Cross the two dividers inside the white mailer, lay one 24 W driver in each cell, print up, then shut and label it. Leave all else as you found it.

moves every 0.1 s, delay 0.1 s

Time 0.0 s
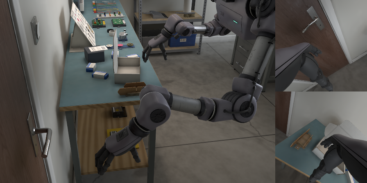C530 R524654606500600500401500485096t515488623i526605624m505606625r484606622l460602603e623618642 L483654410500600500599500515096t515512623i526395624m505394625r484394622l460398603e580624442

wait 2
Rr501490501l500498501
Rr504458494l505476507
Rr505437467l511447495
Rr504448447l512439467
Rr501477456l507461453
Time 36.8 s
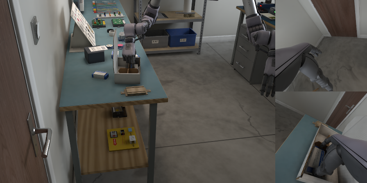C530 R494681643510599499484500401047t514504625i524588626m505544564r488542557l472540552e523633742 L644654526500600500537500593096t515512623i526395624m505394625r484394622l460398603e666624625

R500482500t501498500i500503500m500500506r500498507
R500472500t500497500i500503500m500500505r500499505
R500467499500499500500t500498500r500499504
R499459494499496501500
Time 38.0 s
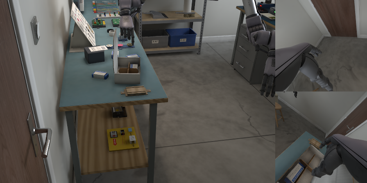C530 R487632633499600498518498402051t515502625i525591626m505543574r489540566l473538559e483612732 L644654526500600500537500593096t515512623i526395624m505394625r484394622l460398603e666624625

R465461487499486507500
R459470486497487506500
R455480486495487505500
R452493487493487505500
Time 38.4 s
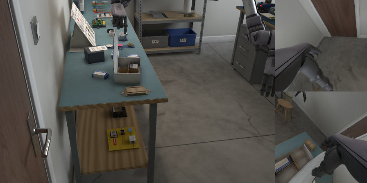C530 R472617628490599494537499407051t515502625i525591626m505543574r489540566l473538559e471598727 L644654525500600500537500593096t515512623i526395624m505394625r484394622l460398603e666624625

R454506488492487504500
R460520491492486504500
R467529493492485505500
R475538497492485506500
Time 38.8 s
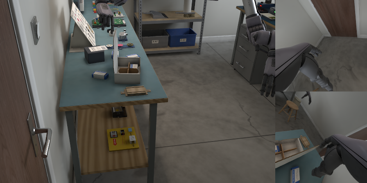C530 R454621623487597482555492417051t515502625i525591626m505543574r489540566l473538559e471598724 L644654525500600500537500593096t515512623i526395624m505394625r484394622l460398603e666624625

R481543499492485506500
R487547502493484506500
R492549503493484506500
R496550503493483507500
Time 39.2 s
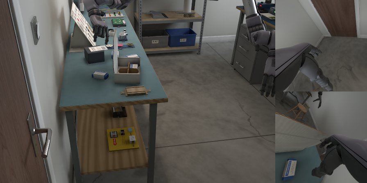C530 R447638623485594468572489432051t515502625i525591626m505543574r489540566l473538559e475604721 L644654526500600500537500593096t515512623i526395624m505394625r484394622l460398603e666624625

R498550503492483507500
R499549502492484508500
R498548502493485507500
R497541500495488507500
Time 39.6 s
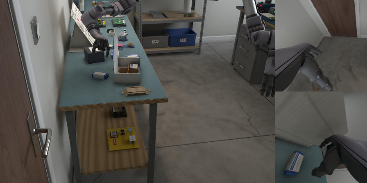C530 R446658623485588455587490451051t515502625i525591626m505543574r489540566l473538559e480612716 L644654526500600500537500593096t515512623i526395624m505394625r484394622l460398603e666624625

R496531498496491505500
R497517498
R498506500
R499500501500500501500
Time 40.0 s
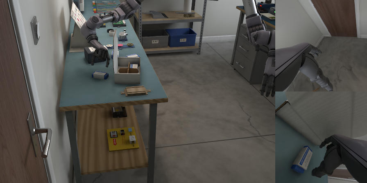C530 R445669622485585449592493461051t515502625i525591626m505543574r489540566l473538559e482614711 L644654525500600500537500593096t515512623i526395624m505394625r484394622l460398603e666624625

hold
hold
R501510499t500497500i500503500
R501521500
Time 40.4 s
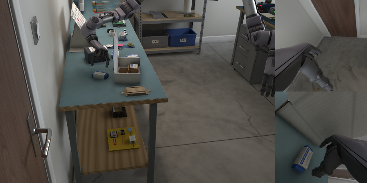C530 R444669623485585449592493462051t515502625i525591626m505543574r489540566l473538559e483614711 L644654526500600500537500593096t515512623i526395624m505394625r484394622l460398603e666624625

R502524500
R500520500
R499517499
R499514500
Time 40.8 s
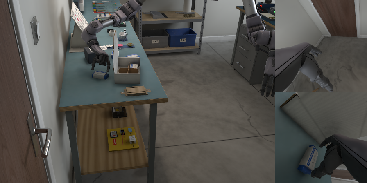C530 R445678623485585449592493462055t515499625i525594626m505543574r489540566l473538559e485616706 L644654526500600500537500593096t515512623i526395624m505394625r484394622l460398603e666624625

R500508500
R500503500
hold
Rt501500500
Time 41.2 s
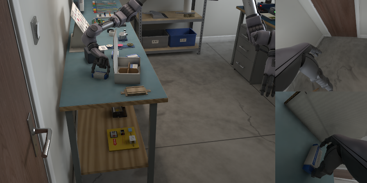C530 R445681622485585449592494461055t515499625i525594626m505543574r489540566l473538559e485616704 L644654526500600500537500593096t515512623i526395624m505394625r484394622l460398603e666624625

Rt501501500i500499500
R500501500t501504500i500495500
R500502500t500508500i499492500
Rt500511500i499490500
Rt501501500i500499500
Rt501506500i499493500m500500499r500500499l500500499
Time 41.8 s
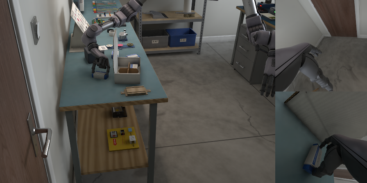C530 R445682622485585449592493461047t514504624i524589626m505543574r489540566l473538559e485616704 L644654525500600500537500593096t515512623i526395624m505394625r484394622l460398603e666624625

R500500501t502513500i499486500m500500497r500500497l500500497
R500493500501500500500t502518500i499482499
R499483498501501499500m500500497r500500497
R495471490502505499500m500500497r500500497l500500498
R493464482504510498500m500500497l500500498
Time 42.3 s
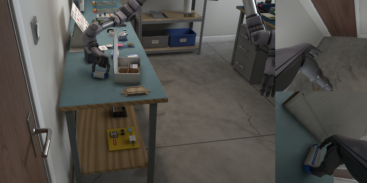C530 R444677622485585450591493460047t514504625i524588626m505544571r489540562l473538556e484616706 L644654526500600500537500593096t515512623i526395624m505394625r484394622l460398603e666624625

R494456473505513497500m500500497r500500497l500500498
R497454469506514496500m500500497r500501497l500501498
R502452465505515496500
R508455465504515497500m500500497r500501498l500501498
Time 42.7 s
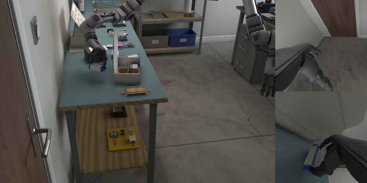C530 R442660612480590460582493444047t514504625i524588626m505544567r488541559l473538554e483614700 L644654526500600500537500593096t515512623i526395624m505394625r484394622l460398603e666624625

R515455464503515498500
R519458465503515499500m500501497r500501498l500501498
R524461467502514499500
R529462468501514500500
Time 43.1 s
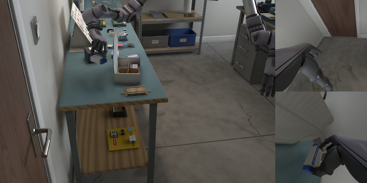C530 R447642597475592469569494427047t514504625i524588626m505544564r488542557l472539552e489615689 L644654526500600500537500593096t515512623i526395624m505394625r484394622l460398603e666624625

R536465470500515500500
R541470472499516501500
R545480480499517501500
R547490489499519502500
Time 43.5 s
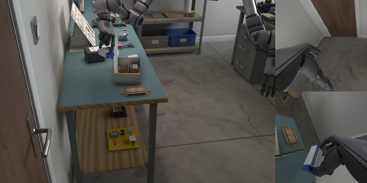C530 R462629586469592475552494415047t514504625i524588626m505545563r488542556l472540551e503620677 L644654526500600500537500593096t515512623i526395624m505394625r484394622l460398603e666624625

R543504502500520502500
R536517513500520502500
R524528523501519502500
R515535531501519503500
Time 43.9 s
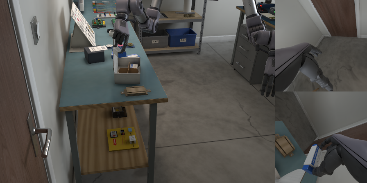C530 R478632587461591484526494404047t514504625i524588626m505545563r488542556l472540551e527630676 L644654525500600500537500593096t515512623i526395624m505394625r484394622l460398603e666624625

R507539536501518504500
R502540538501516505500
R496541541500515505500
R492539541499513506500
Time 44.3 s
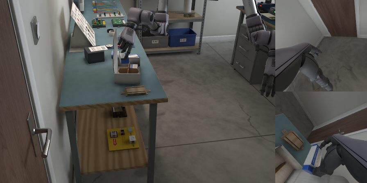C530 R480647602454589495502496400047t514504625i524588626m505545563r488542556l472540551e541638692 L644654526500600500537500593096t515512623i526395624m505394625r484394622l460398603e666624625

R491536536499510506500
R492534529499507505500
R495530516499504503500
R498528507
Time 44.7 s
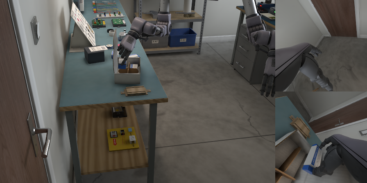C530 R477662616448585500489494401047t514504625i524588626m505545563r488542556l472540551e545640707 L644654526500600500537500593096t515512623i526395624m505394625r484394622l460398603e666624625

R500516500
R500506499
hold
R500500500
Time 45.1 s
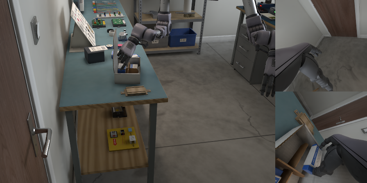C530 R477667617447585500489493401047t514504625i524588626m505545563r488542556l472540551e545640708 L644654526500600500537500593096t515512623i526395624m505394625r484394622l460398603e666624625

hold
R499504499500500496500
R498508499499501493500
R497511499499501492500
R498514499500500494500
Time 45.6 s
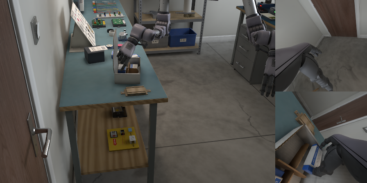C530 R477670617452588500488493401047t514504625i524588626m505545563r488542556l472540551e542640708 L644654526500600500537500593096t515512623i526395624m505394625r484394622l460398603e666624625

R499516499500500496500
R500517499
R500516500
R500513500
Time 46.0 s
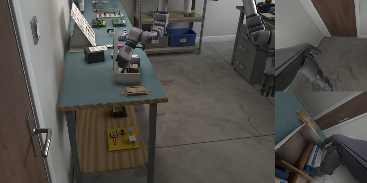C530 R476677616457590500487494401047t514504625i524588626m505545563r488542556l472540551e540640709 L644654526500600500537500593096t515512623i526395624m505394625r484394622l460398603e666624625

R500510500
R500508500
hold
hold
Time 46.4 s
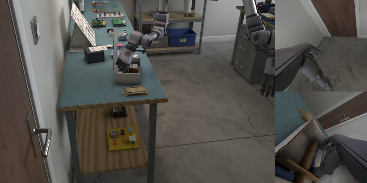C530 R476681616457590500487494401047t513504625i524588626m505545563r488542556l472540551e540640709 L644654526500600500537500593096t515512623i526395624m505394625r484394622l460398603e666624625

hold
R500501500t502515500i499484499m500500501r500501501
Rt502508500i500492500m500499505r500499504l500499503
R500497500t502500500i500500501m500501507r500499505l501497506
R500489500t501498500i500503500m500499510r500497507l500499505
R500480499t501497500i500503500r500499507l500499505
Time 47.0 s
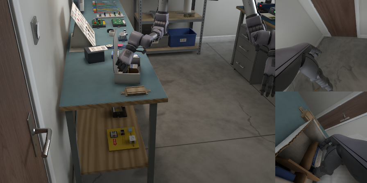C530 R477680616457590500487494401047t515504625i524588626m505544569r488541560l473538555e540640709 L644654526500600500537500593096t515512623i526395624m505394625r484394622l460398603e666624625

R500473499l500500503
R503470503499501500500
R510467510497502500500l500500501
R517467519496502501500
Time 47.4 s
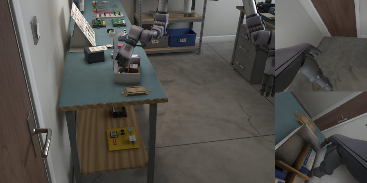C530 R477669617457590499486493401050t515502625i525591626m505543574r489540566l473537559e542640709 L644654525500600500537500593096t515512623i526395624m505394625r484394622l460398603e666624625

R521467525495503501500
R520470525494504500500
R516475521494504500500
R511484514
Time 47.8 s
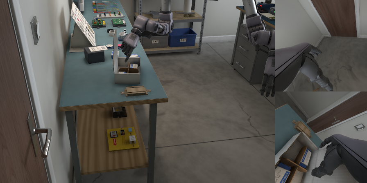C530 R485656626456589494482485403051t515501625i525591626m505543574r489540566l473538559e553640717 L644654526500600500537500593096t515512623i526395624m505394625r484394622l460398603e666624625

R505493506499501500500
hold
hold
hold
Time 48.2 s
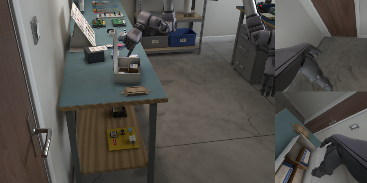C530 R487653628455589493481483403051t515501625i525591626m505543574r489540566l473538559e555640717 L644654525500600500537500593096t515512623i526395624m505394625r484394622l460398603e666624625

hold
hold
R501500499
hold
hold
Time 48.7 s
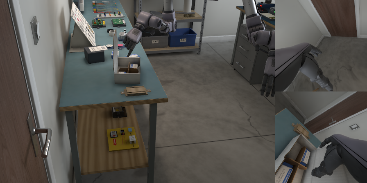C530 R488653628456589493481483403051t515501625i525591626m505543574r489540566l473538559e555640717 L644654526500600500537500593096t515512623i526395624m505394625r484394622l460398603e666624625

hold
B500501499
B500504492
B499510480
B498518464
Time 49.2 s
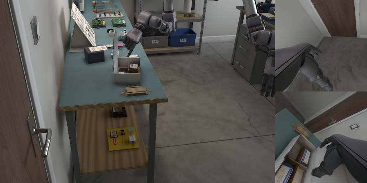C530 R488653629455589494479483404051t515501625i525591626m505543574r489540566l473538559e557640717 L642654525500600500538500592096t515512623i526395624m505394625r484394622l460398603e666624623

B498526449
B498532437
B498536429
B498538425
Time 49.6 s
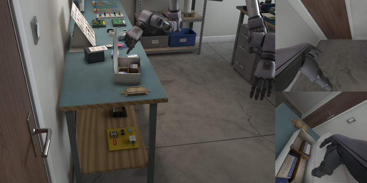C530 R488653643455589500465483408051t515501625i525591626m505543574r489540566l473538559e571640720 L626654517500600500551500586096t515512623i526395624m505394625r484394622l460398603e663624610

B498539423
B498538424
B498535431
B498532438
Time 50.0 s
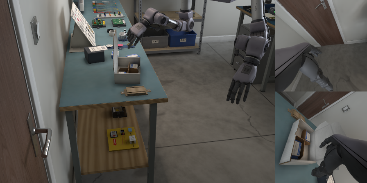C530 R493653663456589510446483417051t515501625i525591626m505543574r489540566l473538559e590640721 L600654510500600500569500573096t515512623i526395624m505394625r484394622l460398603e656624593

B498525450
B498519462
B499510478
R499500501500500500500
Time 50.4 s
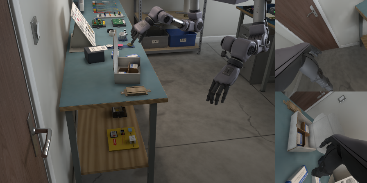C530 R498653675458589516436483425051t515501625i525591626m505543574r489540566l473538559e601640719 L584654508500600500578500563096t515512623i526395624m505394625r484394622l460398603e651624584

hold
hold
hold
hold
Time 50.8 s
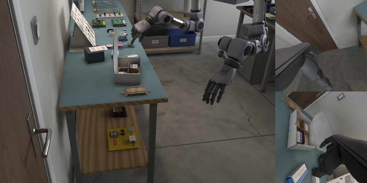C530 R498653676458589516435483426051t515501625i525591626m505543574r489540566l473538559e601640719 L582654509500600500578500562096t515512623i526395624m505394625r484394622l460398603e651624585

hold
hold
R498504503498503497500t500497500i500503500
R496508507496506494500
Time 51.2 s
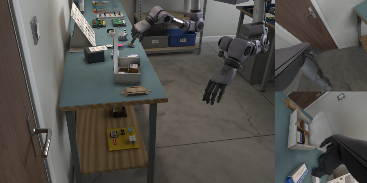C530 R498654676459590515434483427052t515501625i525592626m505543574r489540566l473538559e600640720 L583654509500600500578500562096t515512623i526395624m505394625r484394622l460398603e651624585

R493511511495509492500
R493513512494511491500
R493515512493513490500
R492516513492513489500
